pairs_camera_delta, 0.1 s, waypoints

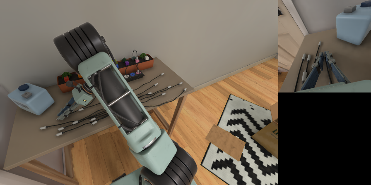R -402 117 648, -71 70 6, -54 -60 58, 11. Base. Camera 1348, 0 -70 -71

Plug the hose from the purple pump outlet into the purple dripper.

position x=+7 y=-24 z=-17 rotation rx=+4.2 ry=-2.2 rz=-2.5 grip=-11 | base forward=+0 left=+0 turn_left=+0.0
